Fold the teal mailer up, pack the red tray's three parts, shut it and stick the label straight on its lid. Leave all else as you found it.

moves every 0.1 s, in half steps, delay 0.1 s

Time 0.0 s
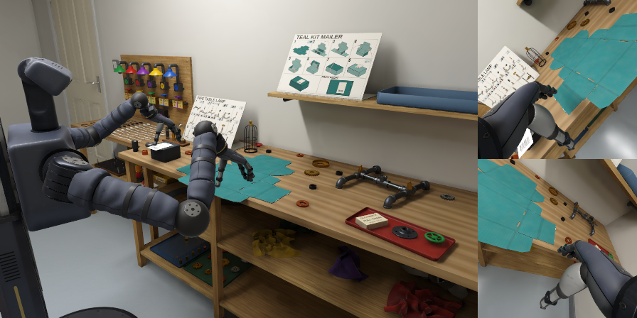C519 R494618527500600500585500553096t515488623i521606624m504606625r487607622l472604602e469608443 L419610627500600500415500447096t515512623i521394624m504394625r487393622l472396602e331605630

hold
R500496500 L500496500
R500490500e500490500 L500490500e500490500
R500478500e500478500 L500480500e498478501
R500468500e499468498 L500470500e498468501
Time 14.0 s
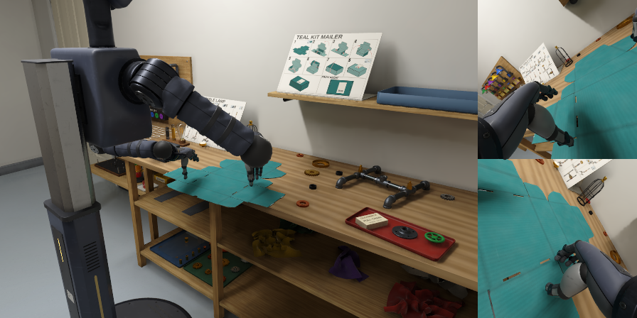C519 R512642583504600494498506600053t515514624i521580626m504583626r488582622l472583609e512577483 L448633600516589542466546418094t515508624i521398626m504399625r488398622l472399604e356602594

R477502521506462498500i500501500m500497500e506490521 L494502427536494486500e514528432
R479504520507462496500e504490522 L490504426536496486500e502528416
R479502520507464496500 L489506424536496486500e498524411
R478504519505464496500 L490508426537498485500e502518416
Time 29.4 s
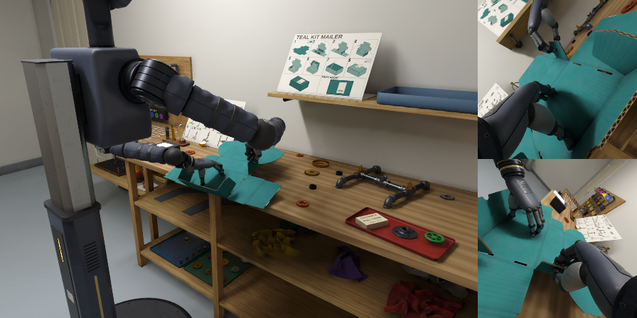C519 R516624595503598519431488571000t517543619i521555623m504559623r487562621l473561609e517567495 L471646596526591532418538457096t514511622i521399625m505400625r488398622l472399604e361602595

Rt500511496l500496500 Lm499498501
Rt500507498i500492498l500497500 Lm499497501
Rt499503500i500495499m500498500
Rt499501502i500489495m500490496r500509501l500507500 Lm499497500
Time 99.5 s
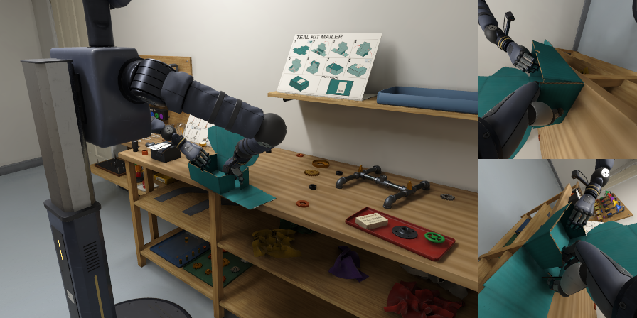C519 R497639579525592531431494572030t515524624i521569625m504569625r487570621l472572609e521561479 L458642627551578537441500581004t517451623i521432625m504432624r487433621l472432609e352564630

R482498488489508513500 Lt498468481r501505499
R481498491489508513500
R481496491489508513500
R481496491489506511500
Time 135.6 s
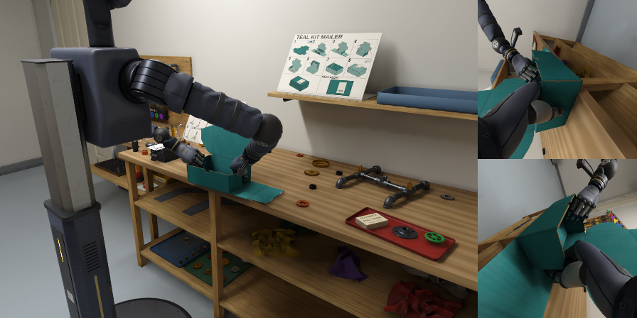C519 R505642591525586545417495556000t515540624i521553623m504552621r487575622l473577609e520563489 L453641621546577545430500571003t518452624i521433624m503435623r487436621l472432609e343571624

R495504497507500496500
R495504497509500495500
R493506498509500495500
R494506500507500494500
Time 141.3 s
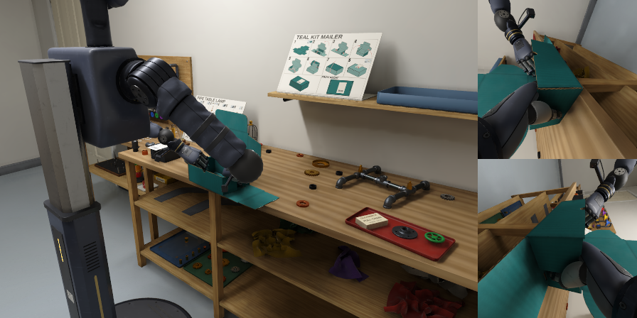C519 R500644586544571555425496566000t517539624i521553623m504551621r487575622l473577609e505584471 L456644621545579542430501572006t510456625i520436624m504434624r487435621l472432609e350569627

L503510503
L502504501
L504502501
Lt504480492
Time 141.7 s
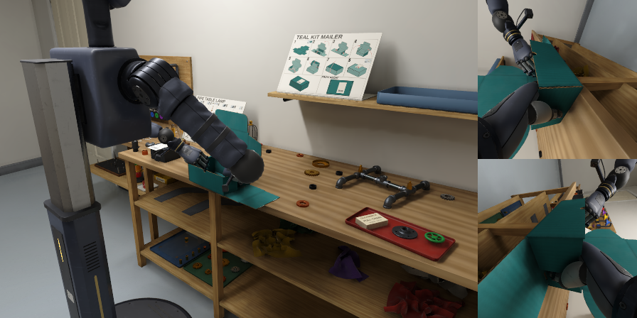C519 R500644586544571554425496566000t516540624i521553623m504551621r487575622l473577609e505584471 L456643622544578544430499572006t512455625i521435624m504434624r487435621l472432609e349571626

L502504499
R503502503 L499506498501502496500
Lm500501500
Lt502480493
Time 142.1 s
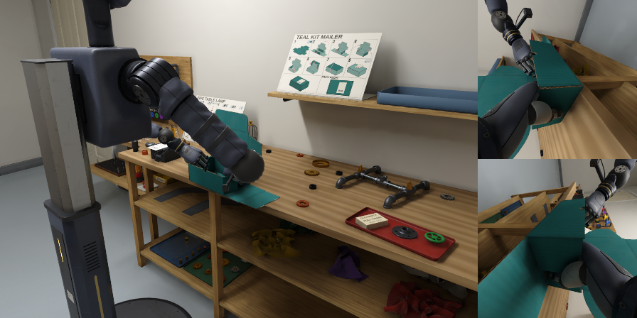C519 R500644586544571554425496566000t516540624i521553623m504551621r487575622l473577609e505584471 L456643622545577545430499571006t513455625i521434624m504433624r487434621l472432609e348571625

L501506498t502485495
L501504498t501495499i500501500m500500499r500501500
Lt500501500i500499500m500499500r500499500l500499500
L502502499t500502500i500498500m500497500r500497500l500497500
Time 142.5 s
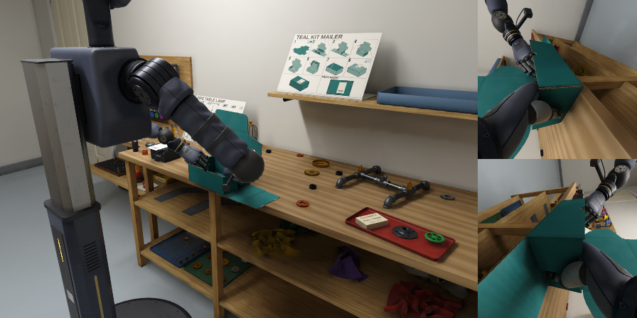C519 R500644586544571555425496566000t516540624i521553623m504551621r487575622l473577609e505584471 L457643622545577545430499572007t513456625i521434624m504434624r487435621l472432609e348571625

R502502501 L502502499499504498500t500502499i500496500m500496500r500496500l500496500
L502500501501504498500t500503498i500495500m500495500r500495500l500495500
L502498501501504498500t501519498i500486501m500488501r500489500l500489500
Lt502523497i500487501m500488501r500490500
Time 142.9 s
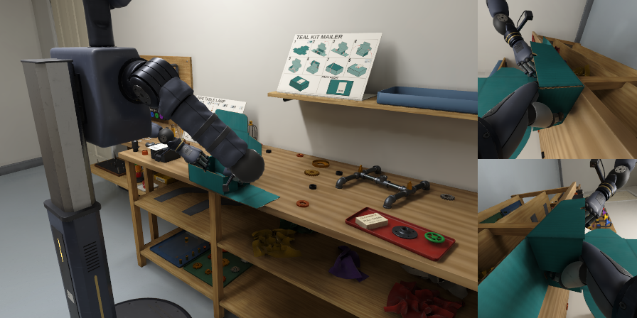C519 R501645587544571555425496566000t516540624i521553623m504551621r487575622l473577609e505584471 L457643622546577544431500573014t513460625i521431624m504430624r487431621l473428609e348570626

L501498502t502520499i500492501m500493501r500495500l500496500
L501496502500502500500t501508500i500499500m500501500r500501500l500503500
Lt500501501i500504500m500505500r500504500l500505500
Lt500498501i500505500m500506500
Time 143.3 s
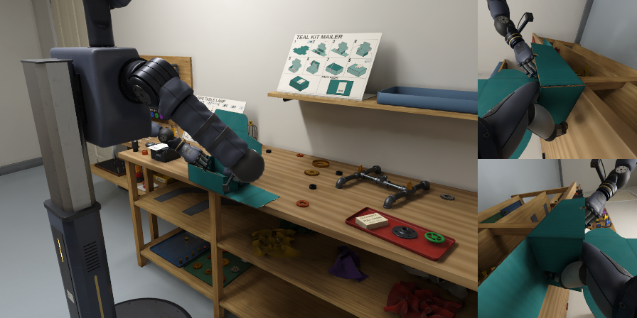C519 R501645587544571554425496566000t516540624i521553623m504551621r487575622l473577609e506584471 L457642622547577543433500574046t515482623i521420625m504421625r487423621l473422610e349569627

Li500506500m500505500
L502500499r500501500
hold
hold
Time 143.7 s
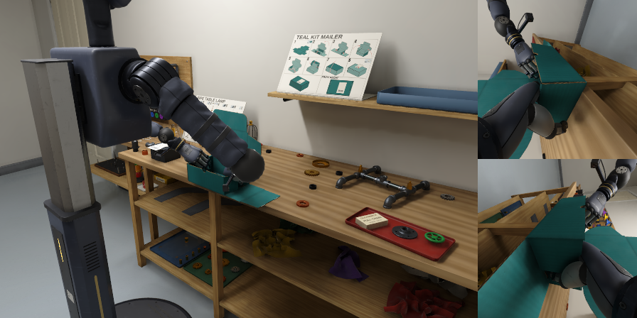C519 R501645587544571554425496566000t516540624i521553623m504551621r487575622l473577609e506583471 L457642622547577543433500574039t515480624i521426625m504427625r487426621l473424610e349569627

hold
L499500498
L497500497
hold
L498500501
hold
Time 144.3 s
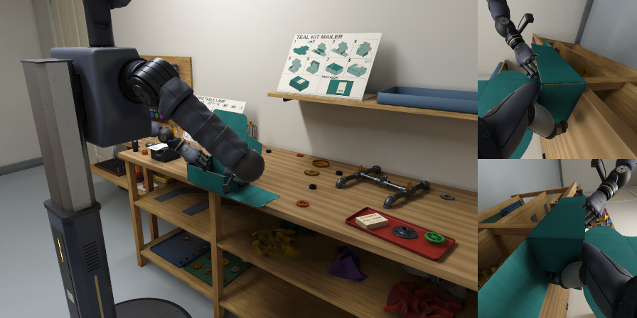C519 R501645587544571554425496566000t516540624i521553623m504551621r487575622l473577609e506583471 L457642622547577543433500574038t515480624i521426625m504427625r487426621l473424610e349569627

hold
Rt498503499i499492496m501493495 L502500501t500508500i500493500m500492500r500493500l500492500
Rt500501500i500499500m500499500 L503500503500498500500t500516500i500485500m500484500r500485500l500487500
Rt500499500i500502500m500501500r500501500l500501500 L504500505t500523500i500477500m500477500r501483501l500482497
Rt500499500i501504501m499503501r500503500l500503500 L502502506500498500500t500521500i500480500m500479500r500479500l500485495
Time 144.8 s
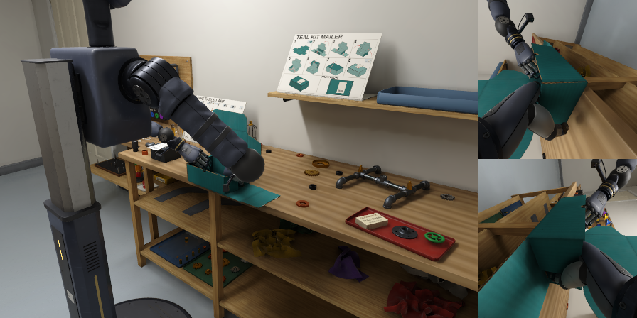C519 R501645587544571554425496566000t516537625i521552623m505551621r487575622l473577609e506583471 L457642622547577543432500574052t515487624i521419625m504419625r487419622l472416610e349569627

R500496500t500498499i500504500m500504500r500505500l500505500 L504500507500496500500l500490496
R500488500500500500500t500493500i500507501m500508501r500507500l500507500 L504500507500496500500i500495500l500493497
R499472498499502502500t500484500i500517502m500517503r500513500l500513498 L504500507500496500500l499494497
R497462497498504507500t499478500i500524502m500523503r500517500l499517495 L504500505498496501500
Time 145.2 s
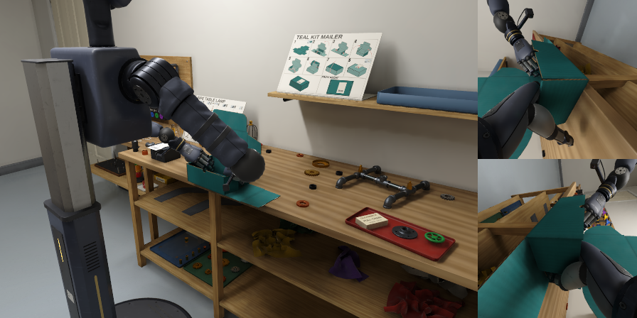C519 R501644587544571554425496566008t516534625i521557623m504556622r487580622l473583609e506583471 L458642624546577544431500572094t515507624i521399625m504399625r487399622l473402606e349570626

R495460495494510514500t499474500i500529502m500525503r500523500l499518493 L503498503497496503500
R496464495489516522500t500473499i500529500m500526502 L503498503497496505500
R498468494487520527500t500479500i500521500m500523501l500505497 L502498501498494507500
R500470494487520528500t500487499l500501499 L502498499496494507500
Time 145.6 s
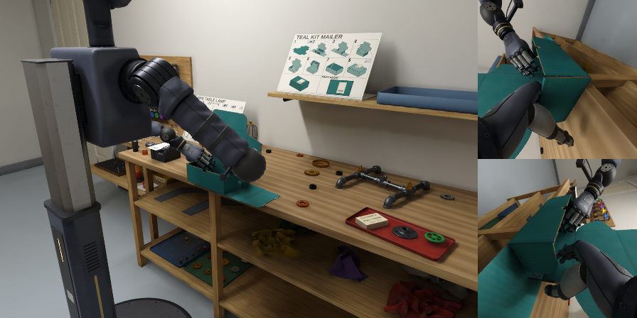C519 R500636585540578548430492571068t515505625i521590626m504586626r487605622l472603603e506582469 L458642625543578544429500570094t515508624i521398626m504399625r487398622l473401605e350570626

R498470494487520528500 L501498498494494508500
R499472496485520529500m500503499 L500496500494494510500
R499472496486520531500 L500496500494494510500
R501470496486522531500 L500498500494494510500
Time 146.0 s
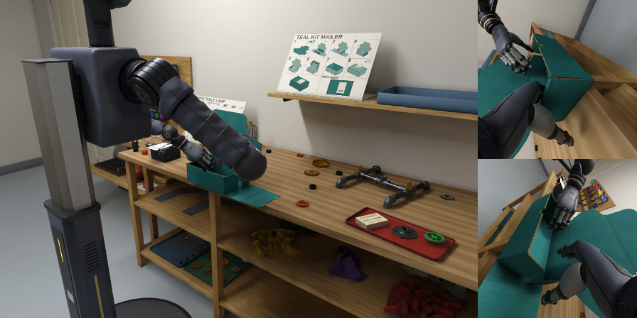C519 R499630584529589534444487582093t515493624i521601626m504601626r487607622l472604602e507582470 L458642624536583543426497567094t515508624i521398626m504399625r487398622l473401605e351571626

R500472494487522528500r500498500 L502498499494494510500
R500476494487522527500r500496500l500499501 L502498499494494508500
R502480491490524524500r500495500l500498501 L499498498494494508500
R502484491493528521500l500497502 L499498498494494510500
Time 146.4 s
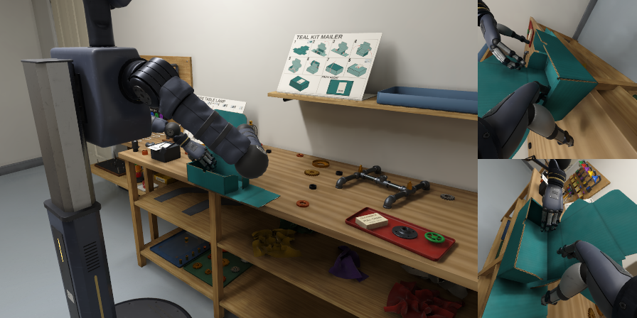C519 R499625582513597521461485591094t515493624i521601626m504602625r487605622l472604602e508581471 L458641624529586541423495564094t515508624i521398626m504399625r487398622l473401605e353570627

R503492489497532518500 L502496499494494510500
R507498488498534515500l500498501 L502496499494494510500
R507502488499534513500l500499501 L500498500494494508500
R507502488499536511500 L500498500494494508500
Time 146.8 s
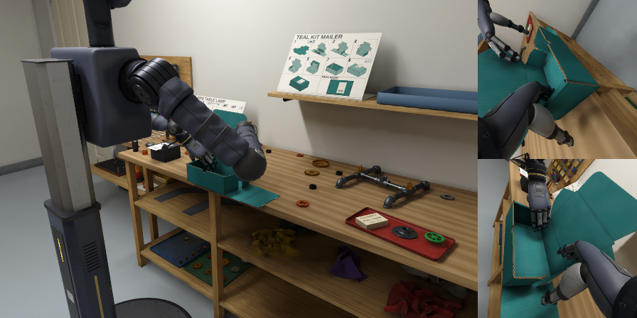C519 R499623580504599516485485598094t515493624i521601626m504602625r487602622l472601604e506582469 L458641624521590539421492560094t515508624i521398626m504399625r487398622l473401605e355570627

R506504486499538511500 L500498500494494510500
R506504486501538510500 L502498499494494510500
R506504486500536508500 L500498500494494510500
R506504486500536508500 L500498500494496508500
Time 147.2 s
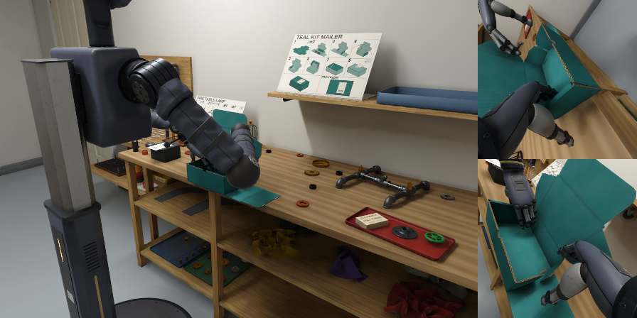C519 R501623577500599515513485598094t515493624i521601626m504602625r487602622l472601604e501587466 L458641624513593535419490557094t515508624i521398626m504399625r487398622l473401605e358570628

R506502486499536511500e478520494 L502502499494496508500
R504504486499538511500e476520496 L500508500496496507500
R507508488500538508500 L500514500497496505500
R507514488500536508500 L499520498497496503500
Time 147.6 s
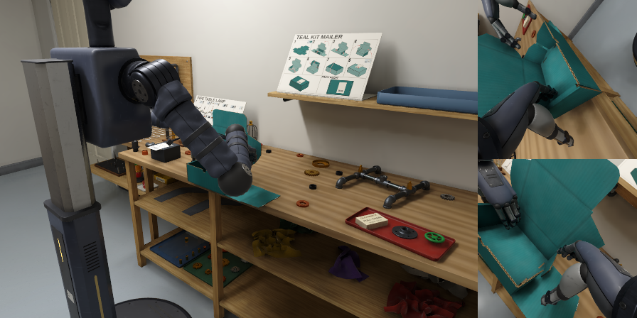C519 R502624574497599516540487591094t515493624i521601626m504602625r487602622l472601604e496591464 L458641624506595532418487555094t515508624i521398626m504399625r487398622l473401605e361570628

R507534490500536508500 L499526498499498502500
R509554493502534508500 L500530500
R504572501502528508500 L500530500
R497572513504522507500 L496534501
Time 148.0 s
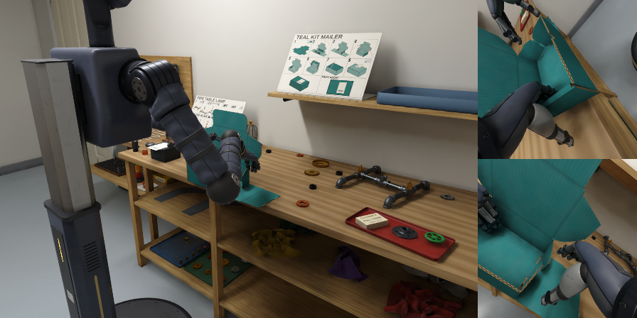C519 R503629572495598517561489579094t515493624i521601626m504602625r487602622l472601604e487597464 L458645623504595531417486554094t515508624i520398626m504399625r487398622l473401605e362571627

R481552536504512505500 L497534503i502499500
R467526555502502506500 L497534505
R458510559
R453504557501502502500 Li504497499
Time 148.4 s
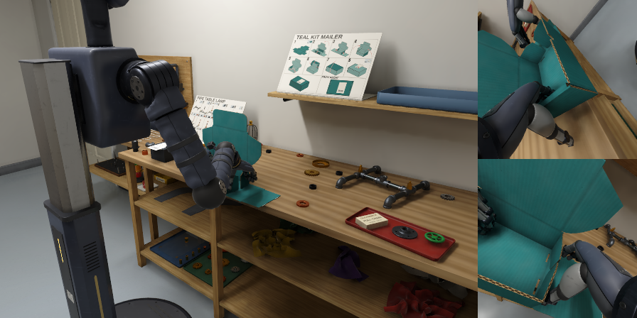C519 R499641578492598521571491570094t514492624i521601626m504602625r487602622l472601604e479603470 L458646623509595529417491555093t515508624i518401626m504399625r487398622l473401605e361572626

R452502553501504502500t505500501
R462502544500506500500i501501499 Li505496498
R486502523500506500500t504498500i501501499 Li505494498
R510502499499506498500t503498500i501502499e501500498 Li506494497
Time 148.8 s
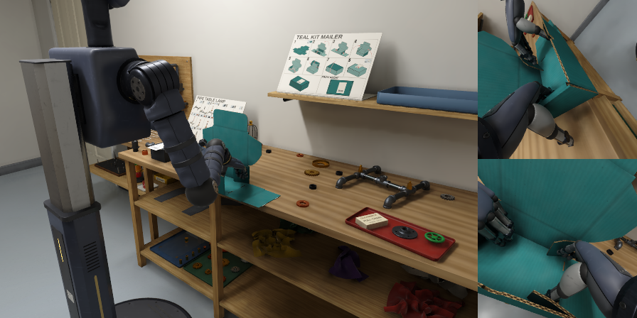C519 R490641587492597521573491568093t514493625i520600626m504602625r487602622l472601604e472606480 L458646623509595528417492555093t515508624i519401626m504399625r487398622l473401605e361572626

R539498468501506496500t501499500i501506498m500499500 Li506494497
R559496442504504491500t499505501i500504499m500498500 Li506492496
R563494428505506488500t498509502i500502500m500497501 Li507491496
R557492428504512484500 Li506491495
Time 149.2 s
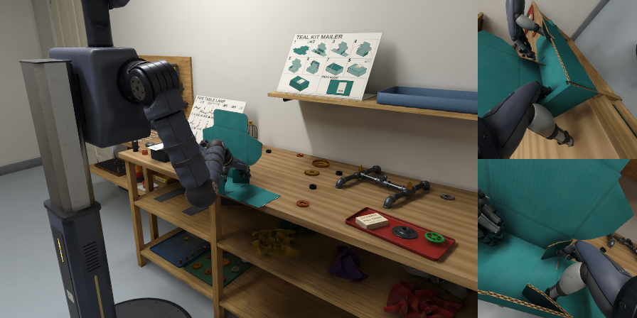C519 R496641582497597523575487565091t517494625i521599626m504601625r487602622l472601604e474605474 L458646623509595529416492554094t515508624i520400626m504399625r487398622l472400605e361572626

R548490433503518482500t499495499i500502499m500502500
R536488436503522481500i500502499e474496445 Li506501500
R527488439504528478500e462500454 Li505505502
R521488442504530478500e452504463 Li505506503
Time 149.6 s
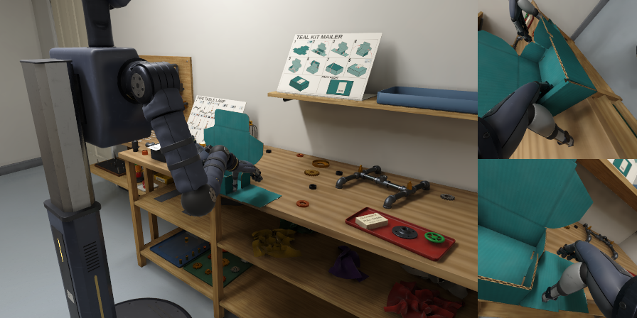C519 R506638566512596525580475555091t515495625i521601626m504601626r487602622l472601604e471604460 L459647623509595529416492554096t515508624i521390621m504399625r487398622l472400605e361572626

R514490454503524482500e456504475 Li505508504
R512494468501518489500 Li505510505
R508498485500510494500 Lm500500501
Li505510504
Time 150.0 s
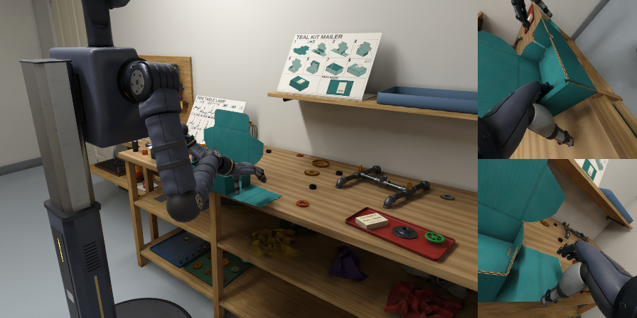C519 R510635556529593525584463539094t515492624i521601625m504602625r487602622l472601604e463604454 L459647623509595529416492554096t515508624i521392622m504398625r487398622l472400605e361572626

Li505511504
Li505512504m500500499
Li504513504
Li504513504
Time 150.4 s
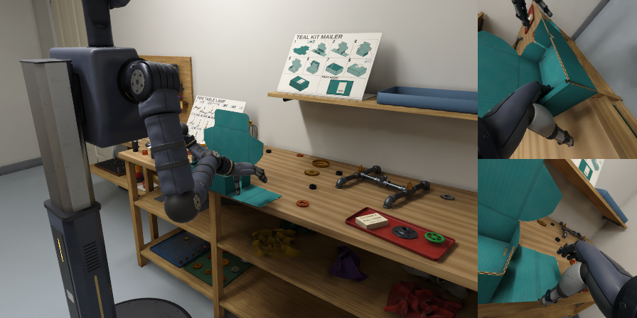C519 R510635555530592524584462538094t515492624i521601625m504602625r487602622l472601604e462604454 L459647623509595528416492554096t515508624i521394624m504399626r487398622l472400605e361572626

R503504503 Li504514504
R504504505
Li504514503
Li504514503
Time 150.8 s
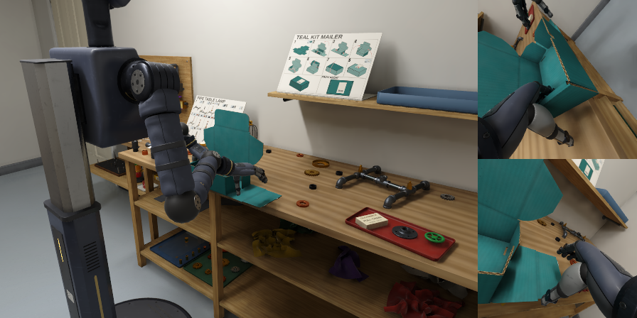C519 R511635555530592524584462538094t515492624i521601625m504602625r487602622l472601604e462604454 L459647623509595528416492554095t515508624i521396625m504399625r487398622l472400605e362573626

Li504515503
Li504516503
R496508499501502496500t500504500i500495500m500495500r500496500l500496502 Li504517503
R485518492501502489500l501494503
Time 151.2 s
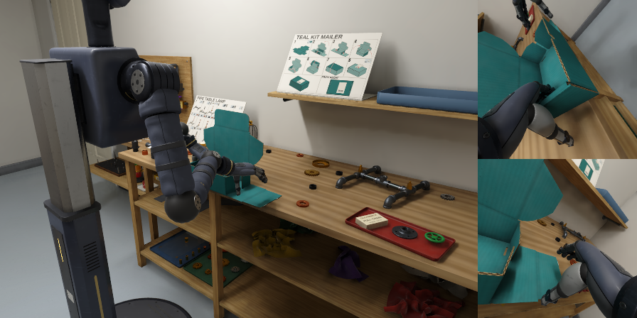C519 R511635556530592524584462538094t515492624i521601625m504602625r487602622l472601604e462605454 L459646623509595528416492554095t515508624i521396624m504399625r487398622l472400605e362573626

R471530479505504480500t500504500i500495500m500495500r500496500l500498501 Li504517503
R460540468507508471500t500504500i500497500m500495500r500496500l500498501 Li504518504
R450548462507508467500m500499500r500496500l500498501e428496474
R448552463509508464500t501512501i500494501m500497500e445494480 Li503519504
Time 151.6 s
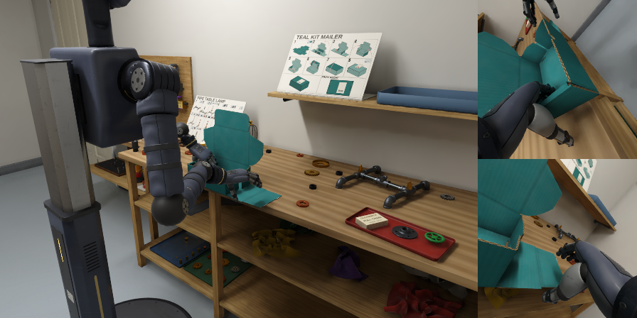C519 R506640551543586526580450534083t515498625i521595625m504596625r487597622l472597606e452605450 L460646622510595528416492554095t515508624i521396624m504399625r487398622l472400605e362573626

R451552464508508462500t500502500i500498500m500499500e464496491
R455552467510506462500t500509501i500495501m500496500e478502504 Li503520504
R466556474511500464500t500495499i500502499m500499500
R478562481512492468500m500501500 Li503520504
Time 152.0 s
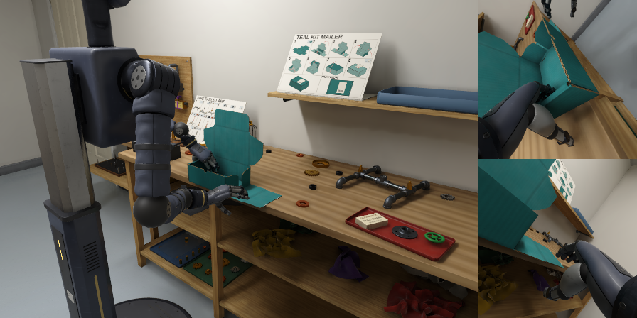C519 R496651542566570528565428526072t515505625i521591626m504593625r487594622l472595607e443604448 L460646622510595528416492554095t515508624i521397625m504399625r487398622l472400605e362573626

R496562493511488472500m500501500
R514560504511484478500m500501500 Li503521503
R529548521506486486500
R539532535504490491500
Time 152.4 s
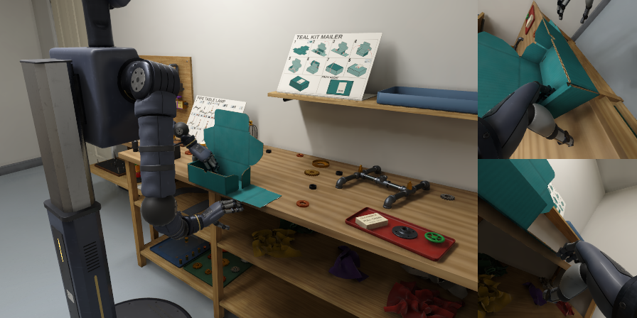C519 R494662540576551540546414523078t515500624i521593625m504593625r487594622l472595607e448607456 L460646622510595528416492554095t515508624i521397625m504399625r487398622l472400605e362573626

R540510541501494496500 Li503521503
R535490538
R521468531
R504446528500498500500
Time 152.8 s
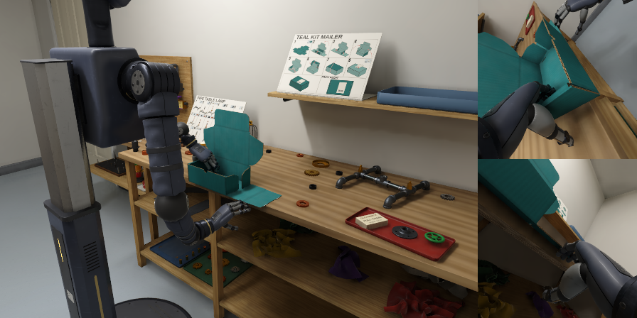C519 R501665548576547545540412523078t515500624i521593625m504593625r487594622l472595607e453609464 L460646622510595528416493554094t515508624i521398625m504399625r487398622l472400605e362573626

R488436532498496501500
R479434543495494505500i502502500 Li504520503
R471440554491494513500i502503500
R470444556488494518500i502503500
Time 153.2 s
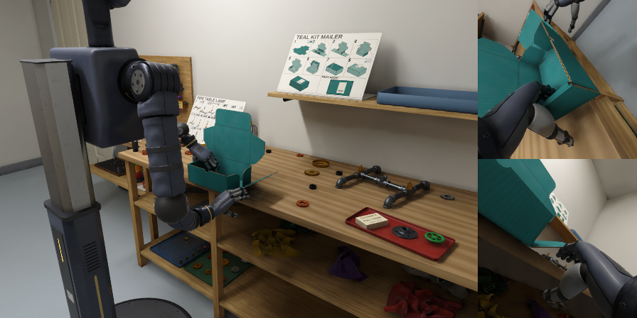C519 R501654553575547546541412524077t515500624i520591625m504593625r487594622l472595607e453607459 L460646622510595529416492554093t515508624i520400625m504399625r487398622l472400605e362573626

R469450554485494521500i502503500
R470454550484492523500 Li505518503
R477452536482490524500i501502500
R487440520484486523500
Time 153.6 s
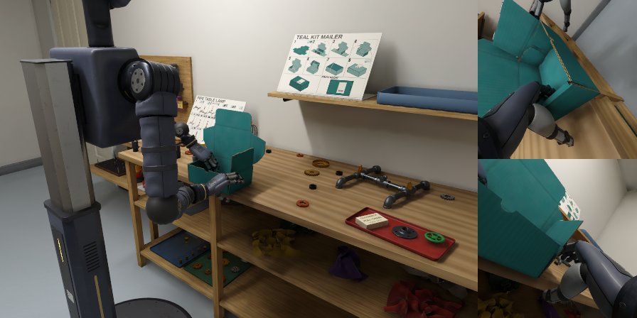C519 R494643563566561544551421534078t515500624i521594625m504593625r487594622l472595607e448607458 L460646623510595529416492554093t515508624i520400626m504399625r487398622l472400605e362573626

R494436510483482521500
R500440506481480520500 Li505517503
R500454506480480518500i500499500 Li506517503
R497470511478476519500
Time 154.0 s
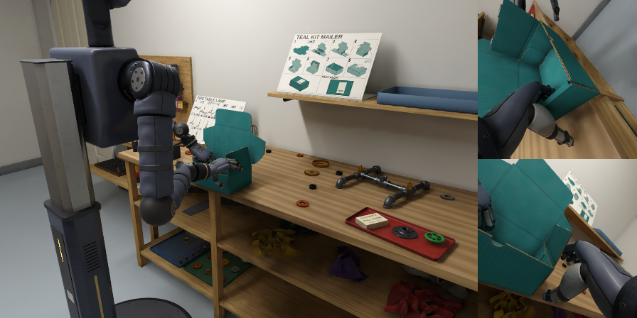C519 R490630567548578541559437551079t515500624i522595625m504593625r487594622l472595607e446606454 L460646623510595529416492554093t515508624i520400626m504399625r487398622l472400605e362573626

R497484511478474519500
R499488511478472517500
R499492511475472515500
R501494512475472513500i501501500
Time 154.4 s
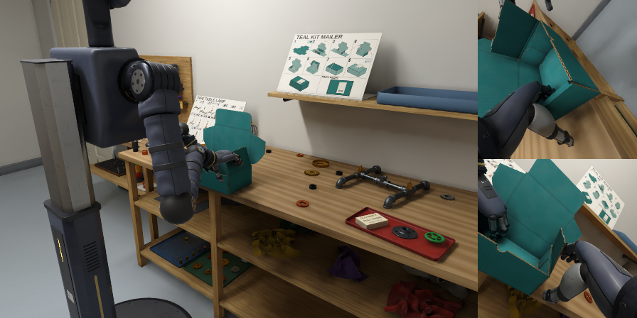C519 R489625568530588536555453569078t515500624i520593626m504593625r487594622l472595607e461604454 L460646623510595529416492554093t515508624i521400626m504399625r487398622l472400605e362573626

R503496512476470511500 Li506516503
R503498512475470509500
R505500511475470507500
R506502513475468507500i503502500 Li506515502
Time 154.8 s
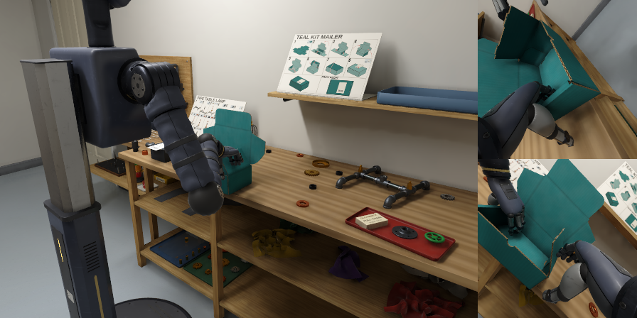C519 R489623569518595524541471586078t515500624i519592626m504593625r487594622l472595607e479600457 L460646623510595529416492554093t515508624i521400626m504399625r487398622l472400605e362573626

R508504512474468505500
R508504514475470501500
R508506514475470499500
R509506516477468498500i502503499
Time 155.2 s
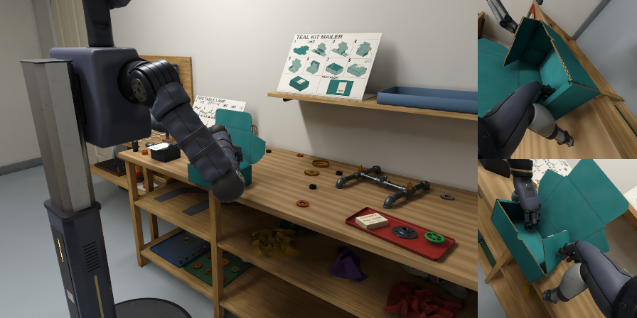C519 R491623570512599510521487597078t515500624i521592626m504593625r487594622l472595607e493593464 L460646623510595529416492554094t515508624i521400626m504399625r487398622l472400605e362573626

R511506516476468496500 Li506515503
R511508516478468494500
R511510516481468491500
R511512516482470488500i501503500
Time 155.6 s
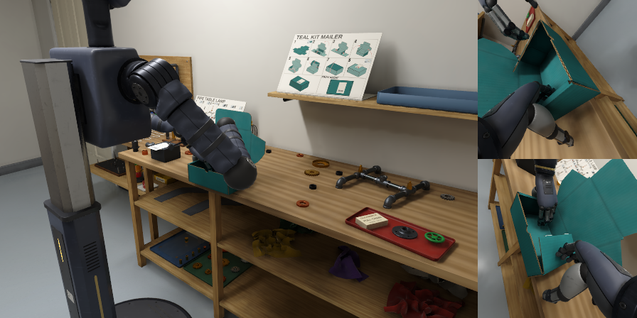C519 R492624572515599497498504600078t515500624i522593625m504593625r487594622l472595607e501588472 L460646623510595529416492553094t515508624i521399626m504399625r487398622l472400605e362573626

R511514516486470485500
R511516516491468484500
R511518516495468483500i500502500
R512520513499470482500i499501500
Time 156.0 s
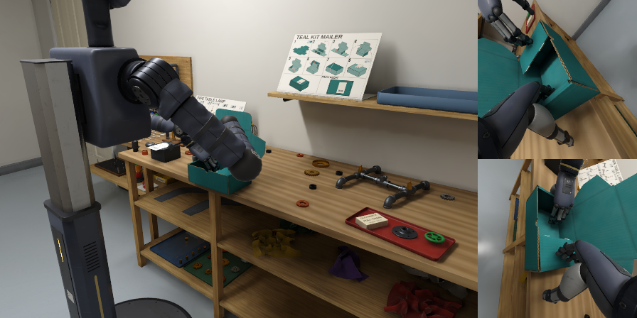C519 R495626574527596492476515596079t515500624i523594625m504593625r487594622l472595607e505585479 L460646623510595529416492553094t515508624i521399626m504399625r487398622l472400605e362573626

R514520513505470480500
R516522512509470481500i499499500
R516526512514470484500i499499500
R518530512517472485500
